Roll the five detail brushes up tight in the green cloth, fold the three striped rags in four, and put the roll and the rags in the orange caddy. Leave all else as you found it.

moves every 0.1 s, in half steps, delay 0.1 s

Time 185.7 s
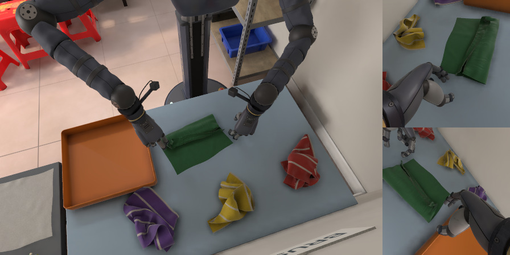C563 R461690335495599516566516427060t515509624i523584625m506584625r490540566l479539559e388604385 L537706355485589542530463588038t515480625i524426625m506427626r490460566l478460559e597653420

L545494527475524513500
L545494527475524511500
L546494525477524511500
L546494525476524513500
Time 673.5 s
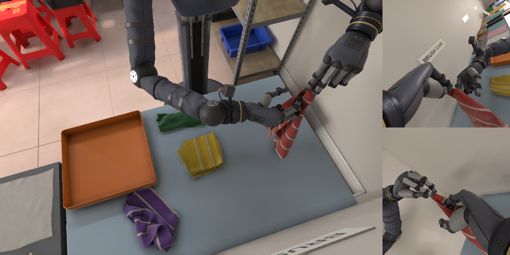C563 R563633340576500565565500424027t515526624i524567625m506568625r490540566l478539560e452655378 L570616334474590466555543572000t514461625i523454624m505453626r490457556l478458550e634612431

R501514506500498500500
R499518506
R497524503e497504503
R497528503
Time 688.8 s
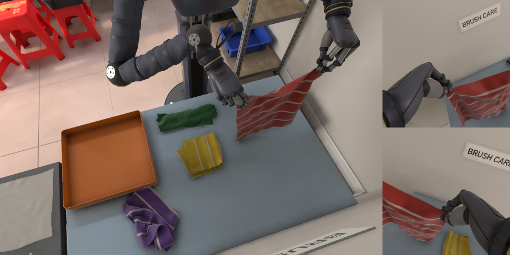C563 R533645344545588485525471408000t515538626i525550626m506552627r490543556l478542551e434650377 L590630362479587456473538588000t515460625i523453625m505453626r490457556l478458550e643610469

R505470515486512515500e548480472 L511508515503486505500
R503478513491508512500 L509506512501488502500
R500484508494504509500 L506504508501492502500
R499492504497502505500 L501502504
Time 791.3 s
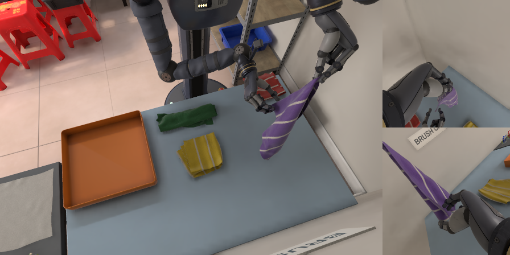C563 R565670356579530447444500417034t515523624i524571625m507571625r490540566l478539560e468687410 L572609337472580447405483524000t516458626i525450626m507453626r490457556l478458551e621601410

R506504485502502500500e504492481
R504502493
R501502496
hold
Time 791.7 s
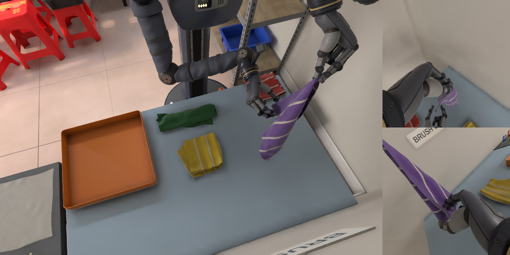C563 R567671353578531446443500418034t515523624i524571625m507571625r490540566l478539560e469685405 L572609337472580447405483524000t516458626i525450626m507453626r490457556l478458551e621601410

R500500500
hold
Rt500504500i500497500m500497500
Rt500505500i500495500m500495500
Rt500505500
Rt500504500i500495500m500495500
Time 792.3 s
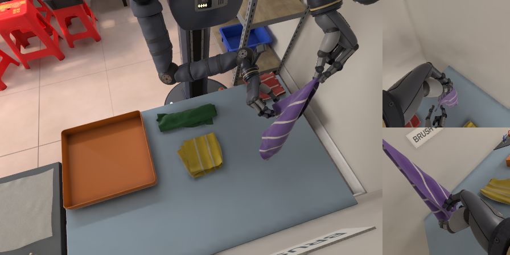C563 R567671353578531446443500418029t515525624i524569625m506569625r490540566l478539560e469685405 L572609337472580447405483524000t516458626i525450626m507453626r490457556l478458551e621601410

Rt500504500i500495500m500495500
Rt500504500i500495500m500495500
Rt500504500i500495500m500495500
Rt500504500i500495500m500495500
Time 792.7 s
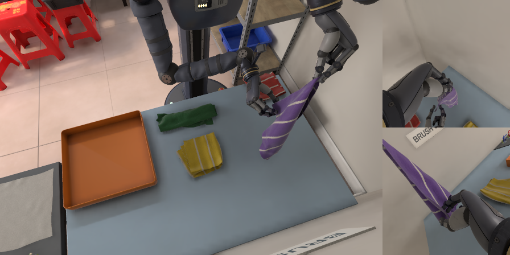C563 R567671353578531446443500418017t515530624i524563625m506563625r490540566l478539560e469685405 L572609337472580447405483524000t516458626i525450626m507453626r490457556l478458551e620601410

Rt500504500i500495500m500495500
Rt500504500i500495500m500495500
Rt500504500i500495500m500495500
Rt500504500i500494500m500495500
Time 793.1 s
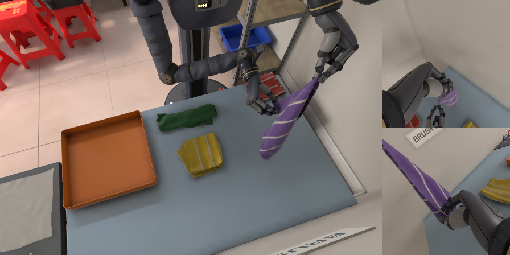C563 R567671353578531446443500418007t515535624i524557626m507557625r490540566l478539560e469685405 L572609337472580447405483524000t516458626i525450626m507453626r490457556l478458551e620601410

Rt500504500i500494500m500495500
Rt500505500i500494499m500495500
Rt500505500i500494499m500494500
Rt500507499
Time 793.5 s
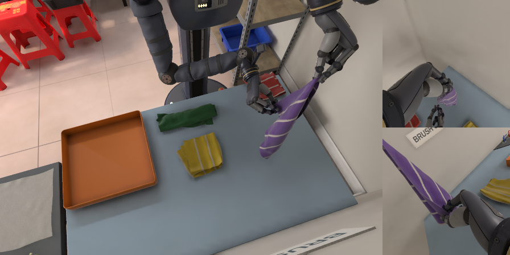C563 R567671353578531446443500418000t515537625i524551626m507552626r490540566l478539560e469685405 L572609337472580447405483524000t516458626i525450626m507453626r490457556l478458551e620601410

Rt500507498i498496499m499495498
Rt501515496i497494498m499492496r500500498l501501498
Rt501520493i497492497m498489494r500500497
Rt502520493i497490496l501501497
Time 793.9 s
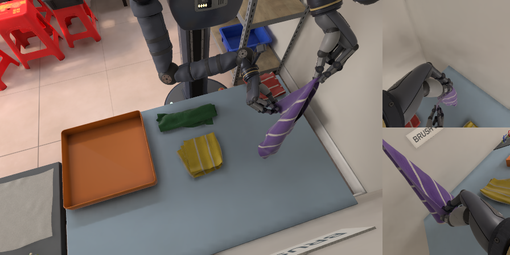C563 R567671353578531446443500418000t515537626i524550626m507551627r490540565l479539559e469685405 L572609337472580447405483524000t516458626i525450626m507453626r490457556l478458551e620601410

Rr500500497
Rr500500497l500500498
Rl500500498
Rr500500497l500500498
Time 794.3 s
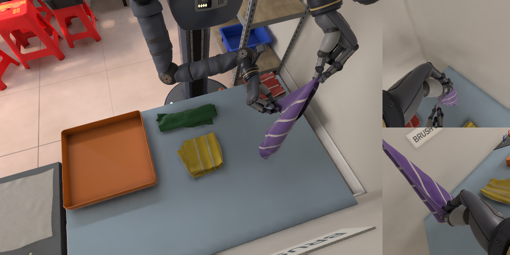C563 R567671353578531446443500418000t516539625i525549625m505549626r490541562l479540556e469685405 L572609337472580447405483524000t516458626i525450626m507453626r490457556l478458551e620601410

Rl500501498
Rr500501497l500501498
Rl500501498
Rr500501498l500501498
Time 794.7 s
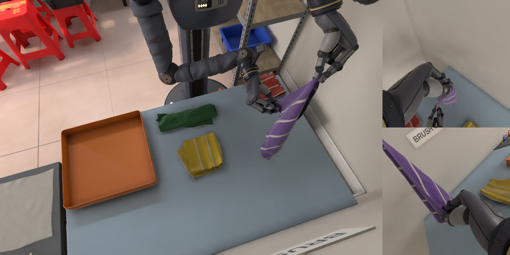C563 R567671353578531446443500418000t516539625i525549625m505549626r490541558l478541553e469685405 L572609337472580447405483524000t516458626i525450626m507453626r490457556l478458551e620601410

Rr500501498l500501498
hold
Rr499501499
hold
hold
